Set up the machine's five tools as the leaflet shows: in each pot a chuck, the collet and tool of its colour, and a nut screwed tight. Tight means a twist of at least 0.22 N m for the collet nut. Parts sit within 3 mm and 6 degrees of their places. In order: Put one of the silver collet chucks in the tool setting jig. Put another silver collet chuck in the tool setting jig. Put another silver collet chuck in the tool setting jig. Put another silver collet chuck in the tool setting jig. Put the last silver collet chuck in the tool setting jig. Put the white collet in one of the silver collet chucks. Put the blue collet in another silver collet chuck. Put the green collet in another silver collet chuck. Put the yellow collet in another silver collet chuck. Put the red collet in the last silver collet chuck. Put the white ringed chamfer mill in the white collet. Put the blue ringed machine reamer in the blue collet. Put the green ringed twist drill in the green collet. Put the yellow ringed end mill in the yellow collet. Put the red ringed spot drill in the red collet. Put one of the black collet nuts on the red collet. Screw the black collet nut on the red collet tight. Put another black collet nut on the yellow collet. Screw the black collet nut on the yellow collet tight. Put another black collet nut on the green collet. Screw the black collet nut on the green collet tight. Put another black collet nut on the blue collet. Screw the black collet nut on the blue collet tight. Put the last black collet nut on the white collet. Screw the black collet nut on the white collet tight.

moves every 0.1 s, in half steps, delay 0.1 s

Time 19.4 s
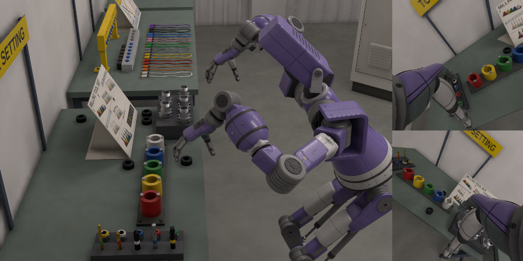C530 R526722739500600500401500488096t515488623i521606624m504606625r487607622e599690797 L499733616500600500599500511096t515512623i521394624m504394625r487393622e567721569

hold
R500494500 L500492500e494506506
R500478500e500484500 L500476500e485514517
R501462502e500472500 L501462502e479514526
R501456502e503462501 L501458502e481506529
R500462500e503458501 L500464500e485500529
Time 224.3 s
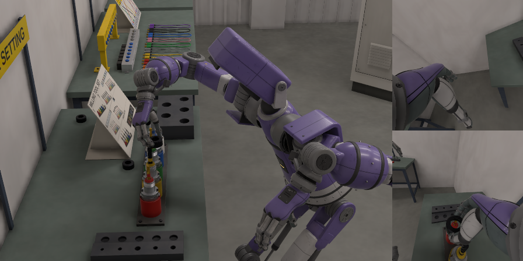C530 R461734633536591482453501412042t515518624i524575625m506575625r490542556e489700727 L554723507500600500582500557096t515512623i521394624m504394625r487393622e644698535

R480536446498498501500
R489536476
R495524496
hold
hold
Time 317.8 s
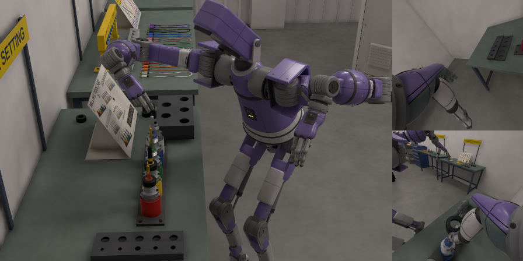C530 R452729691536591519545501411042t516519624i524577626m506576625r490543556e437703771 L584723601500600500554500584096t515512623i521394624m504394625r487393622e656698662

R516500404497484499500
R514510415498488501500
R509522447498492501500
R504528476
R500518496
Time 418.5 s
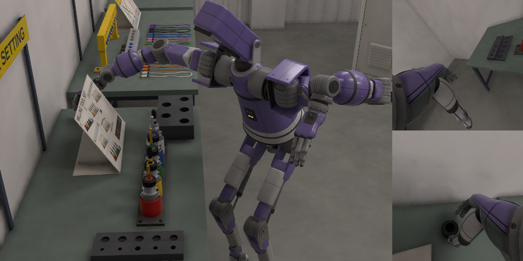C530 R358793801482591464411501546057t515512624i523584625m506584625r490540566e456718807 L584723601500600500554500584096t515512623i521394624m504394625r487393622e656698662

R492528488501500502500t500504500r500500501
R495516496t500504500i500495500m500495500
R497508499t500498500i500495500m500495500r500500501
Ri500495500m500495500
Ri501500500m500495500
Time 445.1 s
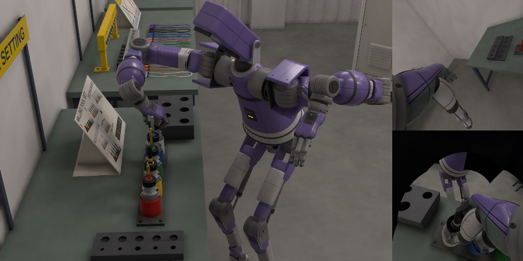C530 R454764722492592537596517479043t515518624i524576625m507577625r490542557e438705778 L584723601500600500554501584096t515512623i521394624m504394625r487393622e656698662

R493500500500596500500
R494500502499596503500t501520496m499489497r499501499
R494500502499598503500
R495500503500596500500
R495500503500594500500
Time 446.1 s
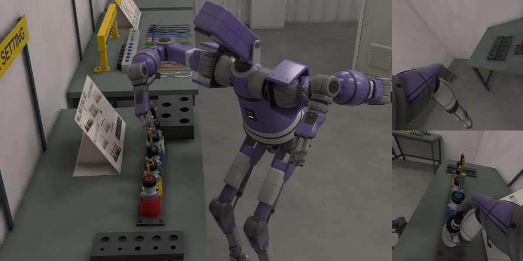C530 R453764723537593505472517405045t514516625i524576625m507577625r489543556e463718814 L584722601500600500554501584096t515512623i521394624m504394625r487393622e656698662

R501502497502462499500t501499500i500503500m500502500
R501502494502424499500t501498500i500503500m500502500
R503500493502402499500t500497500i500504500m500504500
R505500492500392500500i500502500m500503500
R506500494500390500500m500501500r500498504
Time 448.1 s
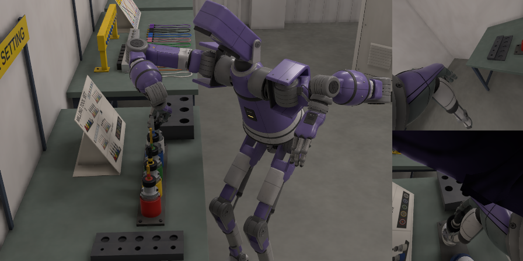C530 R454764723463593506555517581044t515518624i524577625m506578625r490540563e435701763 L584723601500600500554500584096t515512623i521394624m504394625r487393622e656698662

R499500498500522500500t501519496i499489498r500500497
R498502497500542500500r500500497
R497502495501566502500
R497502495499586503500t502520496r500501497e505504526
R496500493498596501500
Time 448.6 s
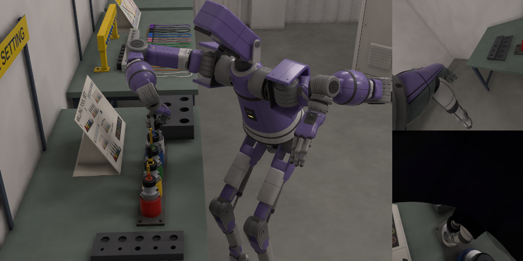C530 R454764722469592523586517548044t514518624i524576625m507577625r490541558e436702766 L584723601500600500554500584096t515512623i521394624m504394625r487393622e656698662

R494500494498598501500
R493502497500596500500m499489497r500501499
R493500497500596500500e518512565
R493500500498596501500
R493500500498596501500
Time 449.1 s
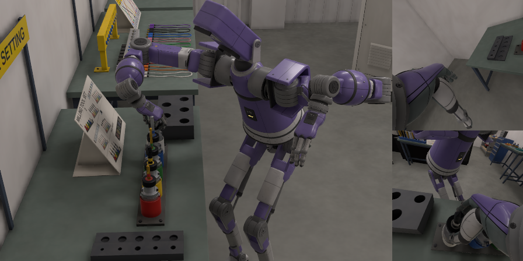C530 R454764722498592538591517462044t514517624i524576625m506577625r490542556e440706782 L584723601500600500554501584096t515512623i521394624m504394625r487393622e656698662

R494500502500596500500
R494500502501598502500
R495500503501596502500
R496500505500596500500e560532578
R496500505500594500500
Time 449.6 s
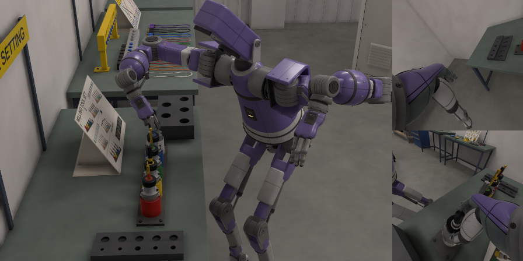C530 R453764723529592525527518405044t514517624i524575625m506577625r490542556e452713803 L584723601500600500554500584096t515512623i521394624m504394625r487393622e656698662

R496500505500594500500t503516497i499493499m500493498r500501500e568538568
R498500504500578500500t501506500i500498500m500498500r500501500
R499500503500552500500t500499500i500501500m500501500r500499500
R500500500500506500500t500499500i500502500r500499500
R501500497500462500500t500499500i500502500m500502500
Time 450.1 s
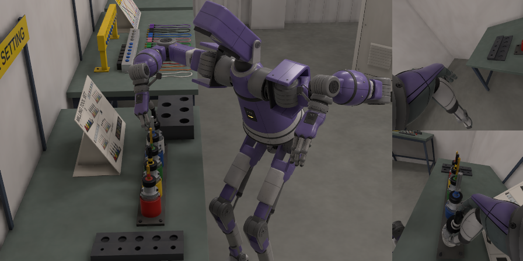C530 R453764723537593506474517405047t514515625i524577625m506578625r490542556e463718814 L584723601500600500554500584096t515512623i521394624m504394625r487393622e656698662

R503500493502426499500t500498500i500502500m500502500
R503500493502402499500t500497500i500503500m500504500
R505500492500390500500
R506500494500388500500i500502500m500501500r500499504e432464409
R507500496500388500500r500499505e441464405
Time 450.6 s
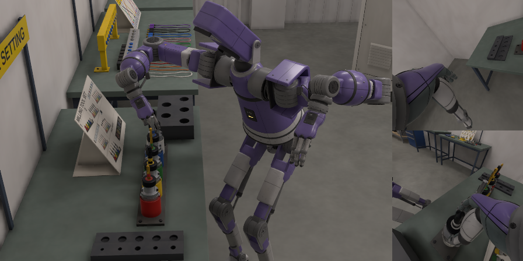C530 R454764722519592533556518419054t514512625i524580625m506582625r490542557e446710795 L584723601500600500554500584096t515512623i521394624m504394625r487393622e656698662

R508500497500392500500t501500500r500499505e454466406 Le499496503
R508500497500392500500r500499506e463476412
R507498500500390500500e472478416
R508500502500388500500
R507502503500390500500t500503500i499497500m500497500r500500502
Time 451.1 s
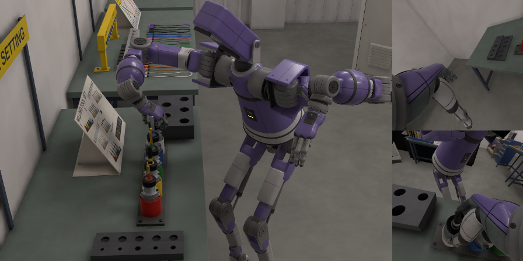C530 R454764722481593533598518507054t515512625i524581625m506581625r490540565e437703772 L584723601500600500554500584096t515512623i521394624m504394625r487393622e656697663

R505500504500392500500t500505500i499496500m500495500e491486449
R504498507500394500500t500501500i500499500m500499500
R503498505500414500500t500505500i500498500m500498500r500500499
R502500503500438500500t501511499i500494500m500495499r500500497
R498502501500468500500t501519497i499491499m500491498
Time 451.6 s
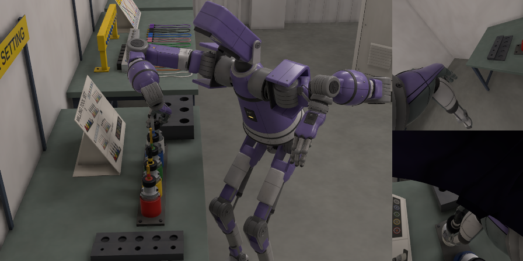C530 R455764723463593507559518579046t515517625i524578625m506578625r490540565e435702763 L584723601500600500554500584096t515512623i521394624m504394625r487393622e656698662

R498500501500490500500i499491499r500500497
Ri499490499m500490498r500500497
Rt501511498i500492499m500492499r500500497
R500500500500504500500t500506499i500495499m500495499r500500497
R499502498501522502500t500505499m500496499r500500497e500496500
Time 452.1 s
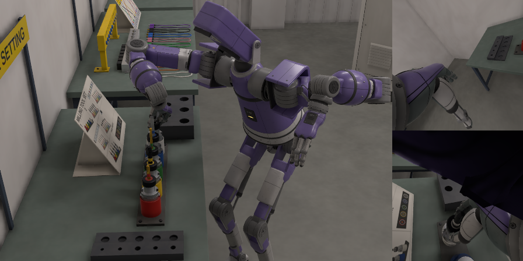C530 R455764723463593506556517581044t515518624i524576625m506577625r490540560e435702763 L584723601500600500554500584096t515512623i521394624m504394625r487393622e656698662

R498502497500544500500t500504500i499497500m500497500r500501498
R496502493500572500500t501503500i499498500r500502500
R496502493500594500500t502504500r500501501e504504533
R494502494500602500500t502503500r500500502
R492500495498604501500m500497500
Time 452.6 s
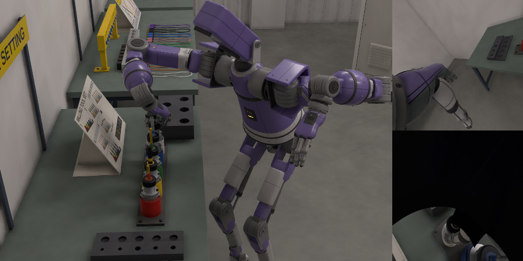C530 R454764722475592529595517528045t515517625i524577625m506578626r490541560e436703769 L584723601500600500554500584096t515512623i521394624m504394625r487393622e656698663

R493500497498604501500t501502500r500500502
R492502498500602500500t500503500r500500502e522514567
R493502500500602500500i500498500m500498499
R492500503500602500500
R493500504500602500500t501503499
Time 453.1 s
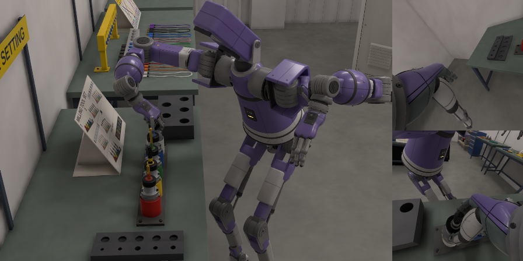C530 R454764722509592537576518438046t514516625i524576626m507577625r490541562e442708788 L584723601500600500554500584096t515512623i521394624m504394625r487393622e656697663

R493502504500604500500r500500501
R494500506498602501500t503505500
R497500507500598500500t502504500r499500500
R499500506500580500500t501502500i500499500m500499500r500500499e558530560
R499500503500556500500t499499500i500501500m500501500
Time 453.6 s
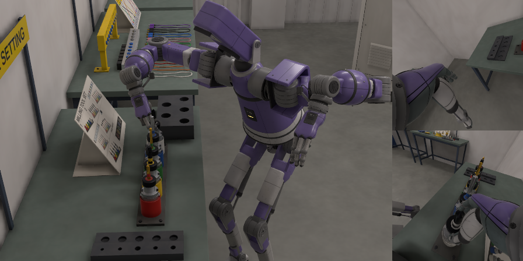C530 R453765723535592516499517402046t515516625i524577626m507578625r490541562e457716809 L584723601500600500554500584096t515512623i521394624m504394625r487393622e656698663

R500500500500520500500t499498500i500502500
R502500499500484500500t500498500i500503500m500503500
R501500497500458500500t500498500i500503500m500503500
R502500496500444500500t501504500i500496500m500497500r500499504
R502500496500438500500t501506500m500495500
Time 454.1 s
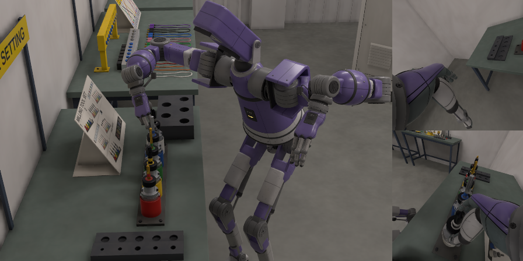C530 R453765723532592521514517403050t514514625i524579626m507580625r490541563e454714806 L584723601500600500554500584096t515512623i521394624m504394625r487393622e656698663

R502500496500440500500i500495500
R502500496500450500500t500501500i500498500m499500500
R502500499500464500500t500518497i499490498m499493498r500500499
R502500499500482500500t502535490i498483496m499485495r500500497
Rt504546483i497477494m500479493
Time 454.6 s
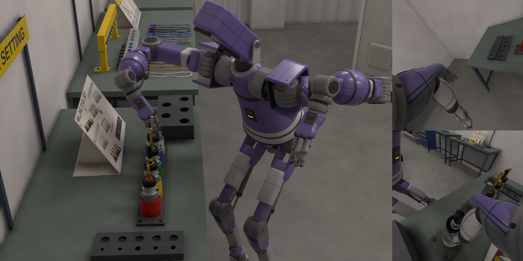C530 R453765722521593531550517415043t515517625i524575625m506576625r490540564e447711797 L584723601500600500554500584096t515512623i521394624m504394625r487393622e656698663

Rr500500497
Rt504545482i497476493m500479493r500500497
R500500500501504502500
R498500501501524502500r500500497
R498500501502548499500
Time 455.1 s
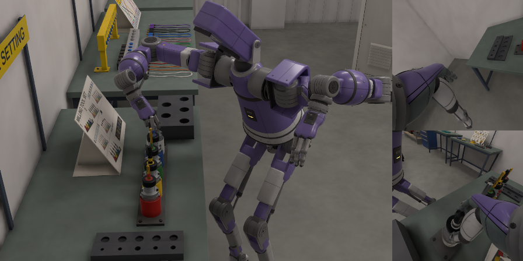C530 R453765722523593530544517412041t514518624i524575625m506575625r490540560e448712799 L584723601500600500554500584096t515512623i521394624m504394625r487393622e656698663

R497500502500560500500r500501497
R497500502500558500500
R498500501500536500500
R497500499500514500500t511544483m500477492r500501499
hold
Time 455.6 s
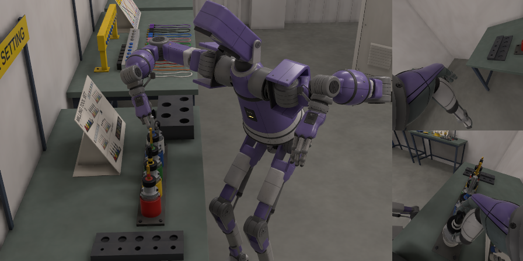C530 R454764723533592520509517402041t509519624i525574625m507576625r490541557e455714807 L584723601500600500554500584096t515512623i521394624m504394625r487393622e656698663

hold
R497500499500512500500t513544483m498477492r499501499
R497500499500524500500
R498500501498530501500
R498500501498528501500
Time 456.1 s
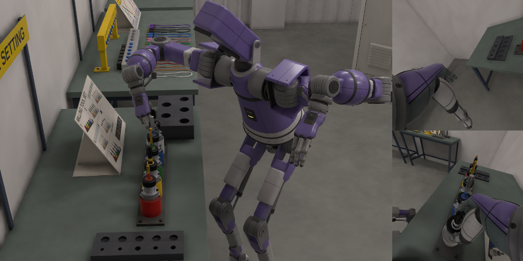C530 R454764723535592515496517402041t510519624i525574625m506576625r489543556e458715810 L584723601500600500554500584096t515512623i521394624m504394625r487393622e656698663

R497500499500518500500t514544482i496476493
hold
R499500498500504500500
hold
Rt514545482
Rt511535490i497482496m500483495
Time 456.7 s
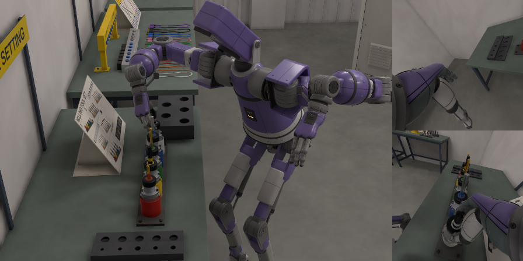C530 R453764723536592512489517402042t510518624i525574626m506576625r489543556e459715811 L584723601500600500554500584096t515512623i521394624m504394625r487393622e656698663

Rt504512498i499494499m500494499
Rt500499500i500501500m500501500
Rt500499500i500501500
Rt500499500i500502500m500502500
Rt501499500i500502500m500502500
Rt502495500i499506500m500505500r500499502
Rt504492500i499507500m500507500r500499505
Rt504495500i499505500m500505500
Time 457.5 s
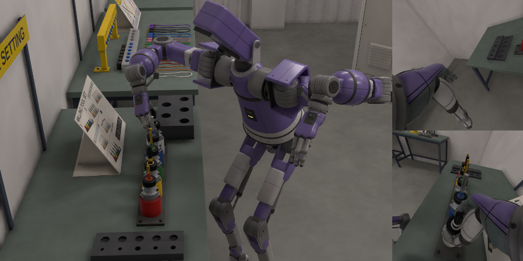C530 R453764723536592512488517402055t512511624i525581626m506582625r489542558e459715811 L584723601500600500554500584096t515512623i521394624m504394625r487393622e656698663

Rt503499500m500501500r501499506
Rt502502500i499500500r501499505
Rr500499505
R500498500500498500500i500501500
R500490500500488500500i500501500
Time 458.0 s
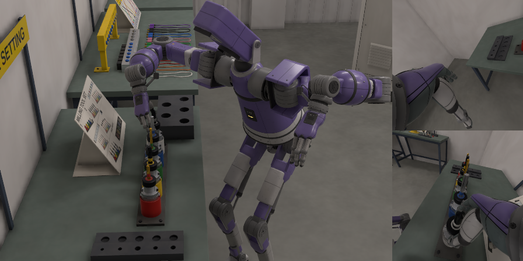C530 R453764723536592512489517402057t515510624i524582626m506583625r490540566e459715811 L584723601500600500554500584096t515512623i521394624m504394625r487393622e656698663

R499482498500478500500
R501472497500464500500
R501464497500454500500
R501458497500448500500
R502458496500446500500
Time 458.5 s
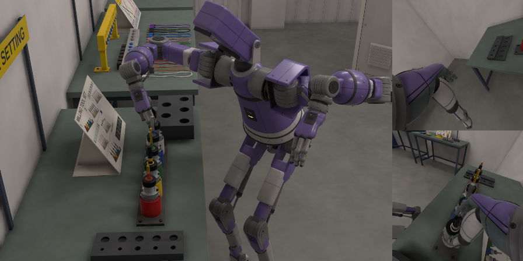C530 R453756723530593523522517404057t515510624i524583626m506583625r490540566e453712804 L584723601500600500554500584096t515512623i521394624m504394625r487393622e656698663

R503456498500446500500
R503456498502444499500
R503458498502444499500
R501456494500448500500
R503444482500462500500e476468449
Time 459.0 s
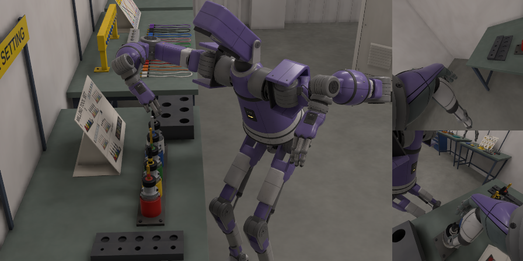C530 R453745722515593535566517427057t515510624i524583626m506583625r490540566e444707792 L584723601500600500554500584096t515512623i521394624m504394625r487393622e656698663

R504434466500474500500e476462444
R503442438501484502500e473460425
R504458417503488501500e472464409
R505476409502490499500e478466407
R506496417500494500500
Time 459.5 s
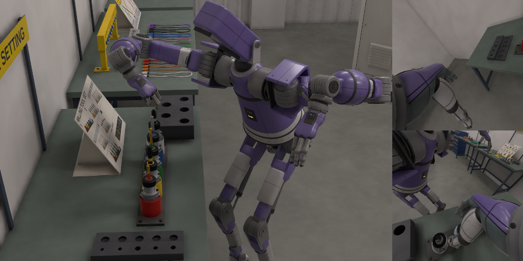C530 R454731705508592538578518439057t515510624i524583626m506583625r490540566e437697771 L584723601500600500554500584096t515512623i521394624m504394625r487393622e656698663

R503512446
R502522473498498501500
R499516491
R499506498
hold
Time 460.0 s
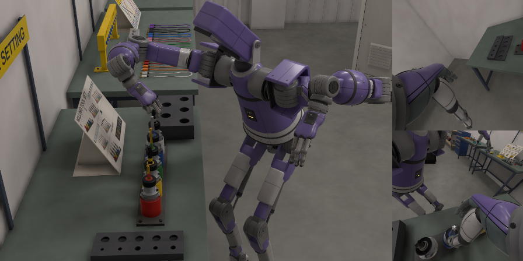C530 R455735697507593537579518441057t515510624i524583626m506583625r490540566e436697763 L584723601500600500554500584096t515512623i521394624m504394625r487393622e656698663

hold
hold
R500518500t500501500i500499500
R500536500499502498500
R500546500
R500550500
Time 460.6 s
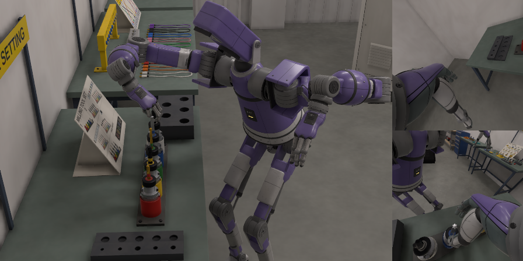C530 R455741697508593537578517440056t515511624i524582626m506583625r490540566e436700764 L584723601500600500554500584096t515512623i521394624m504394625r487393622e656698663

R500550500e498512501
R500550500
R500552500500500500500
R500552500
R498550501
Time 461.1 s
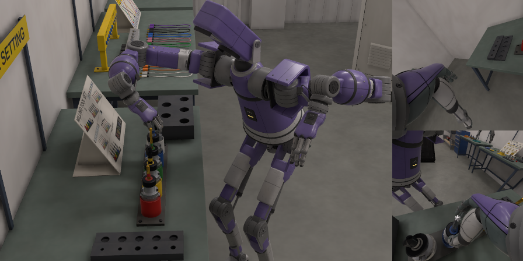C530 R455755697508592537578517440056t515511624i524582626m506583625r490540566e435704764 L584723601500600500554500584096t515512623i521394624m504394625r487393622e656697663

R500548500
R500542500
R500532500
R500518500
hold
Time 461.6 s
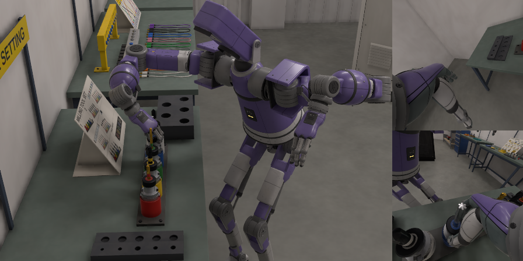C530 R455764697508593537578517440056t515511624i524582626m506583625r490540566e435708764 L584723601500600500554500584096t515512623i521394624m504394625r487393622e656697663

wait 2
Rt500505500i500495500m500495500
hold
Rt500505500i500495500m500495500
Rt500504500i500495500m500495500
Rt500499500i500494500m500495500
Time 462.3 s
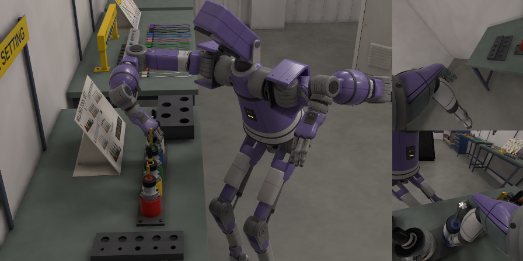C530 R455764697508593537578517440046t515515624i524576626m506577626r490540566e435708764 L584723601500600500554500584096t515512623i521394624m504394625r487393622e656697663

Rt500500501i500499500m500499500
Rt501517498i499492499m500493498r500500499
Rt503535491i498484496m500485495r500500497
Rt505545483i498478493m499479492
Rt505543484i498478494r500500497
Rt505544483i497475493m499477492r500500497
hold
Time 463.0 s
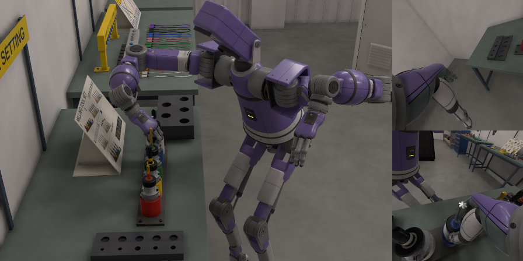C530 R455764697508593537578517440041t514518624i524575625m505575625r490541562e435708764 L584723601500600500554500584096t515512623i521394624m504394625r487393622e656697663

Rr500501497
hold
Rt506544482r500501497
R500500500501510502500e500494504
R498500501501526502500m500478493r500501497
R498500501500538500500
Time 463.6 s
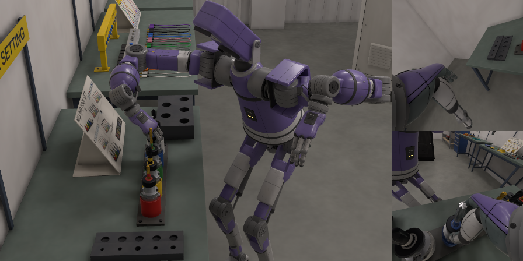C530 R455764697510592537575517436041t513518624i524574625m506575625r490542558e435707766 L584723601500600500554500584096t515512623i521394624m504394625r487393622e656698662

R496500500500542500500
R497502499500534500500t512544483r500501499
R499502498500518500500
Rt516544483m499476491
hold
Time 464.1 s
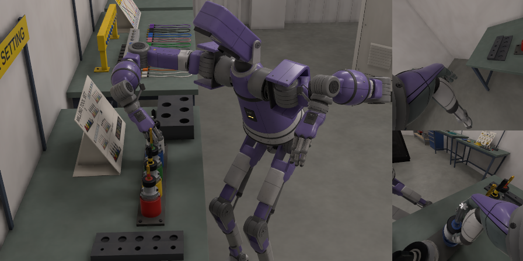C530 R455764698519592533557517420040t507519623i525574625m506576625r489543555e436708772 L584723601500600500554500584096t515512623i521394624m504394625r487393622e656698662

R499502498t517544483
Rt509524495i497488497m500488497
Rt499500500i500499500m500500501
Rt499499500i500501500m500501500
Rt499499500i500502500m500502500
Rt500499500i500502500m500502500
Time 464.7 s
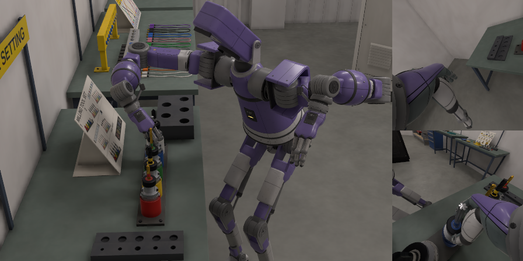C530 R455764697519592533557517419045t507516624i526575626m506577626r489543555e436708772 L584723601500600500554500584096t515512623i521394624m504394625r487393622e656698662

Rt500499500i500503500m500503500
Rt504492500i499508500m500508500r500498504
Rt505494501i499507500m500506500r501497506
Rt506497501i499503500m500503500r500498507
Ri499500500m500498500r500499506
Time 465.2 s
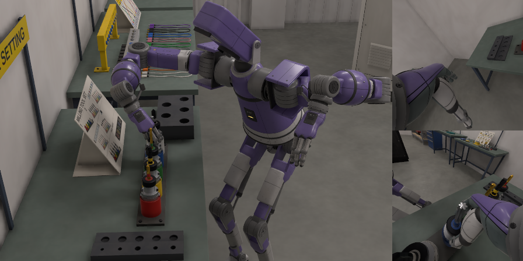C530 R455765697519592533556517419059t512509624i525583626m506584626r490541561e436708772 L584723601500600500554500584096t515512623i521394624m504394625r487393622e656698662

Rt503502500r500500504
Rr500500503
R500486500
R500462500e500480504
R500438500
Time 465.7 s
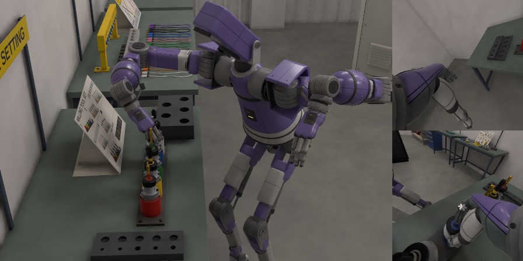C530 R455761697519592533556517419056t515511624i524583626m506582626r490541566e437707772 L584723601500600500554500584096t515512623i521394624m504394625r487393622e656698662

R500420500500500500500
R500412500m500499500
R500408500t501512499i499495500m500494499r500500499
R491410504501508502500t500502500i500498500m500497500r500500501
R473416513500524504500t501509499i500495499m500495499r500499500e510470520
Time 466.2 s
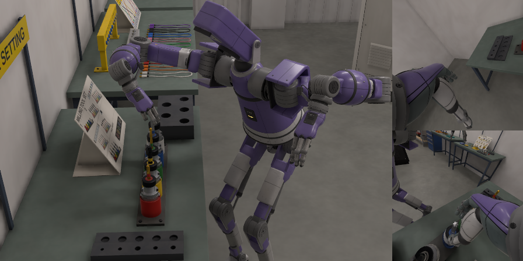C530 R454738698519593532554517418046t515518624i523580626m506578625r490541565e437700773 L584723601500600500554500584096t515512623i521394624m504394625r487393622e656698663

R451426524502540506500t500496500i500500499m500501500r500500501e514480536
R432442534503550508500e515492542
R420458538504554509500i500501500
R420468538505556511500
R423476535505556511500
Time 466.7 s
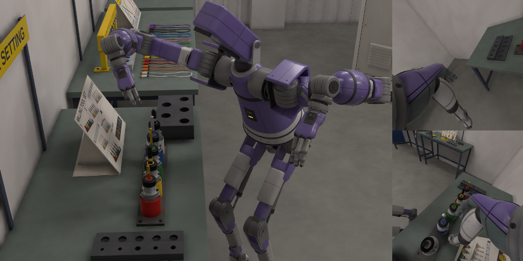C530 R436723706525594524510522403049t515514624i523579625m506579625r490540566e441698783 L584723601500600500554500584096t515512623i521394624m504394625r487393622e656698663

R425480534507556510500
R425484534508556509500
R425488534511558510500
R425490534511558510500
R429494534510556508500
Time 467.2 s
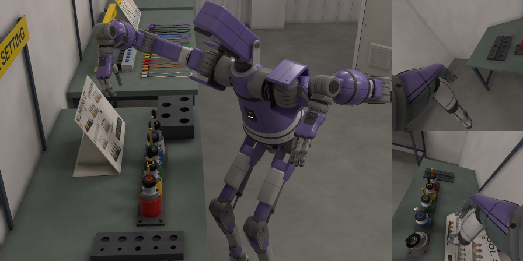C530 R416718715528594516458528414050t515514624i524579625m506579625r490540566e443698787 L584723601500600500554500584096t515512623i521394624m504394625r487393622e656698662

R427496535510556505500
R425496534512558504500
R422498534512558504500
R423502535514556503500
R418506539513556501500
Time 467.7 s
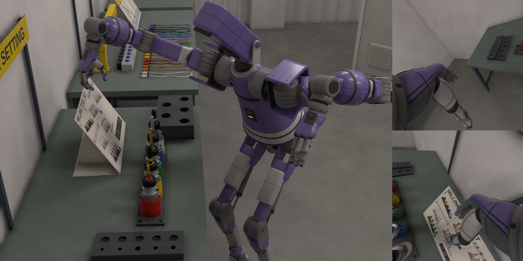C530 R396717724533594509420533451050t515514624i524579625m506579625r490540566e442696784 L584723601500600500554500584096t515512623i521394624m504394625r487393622e656698662

R412510540513556501500
R412520540512552500500
R426528536511542498500
R448534526509530499500
R475534513506518501500
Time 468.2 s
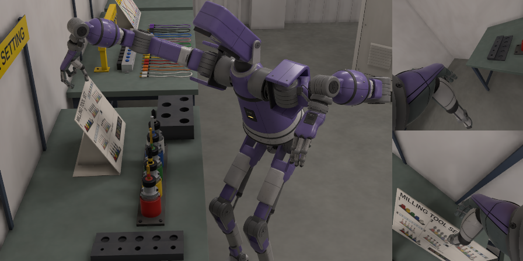C530 R376722734538593502408538492050t515514624i524579625m506579625r490540566e439694774 L584723601500600500554500584096t515512623i521394624m504394625r487393622e656698662

R494528506
R501514502501502502500
hold
hold
hold
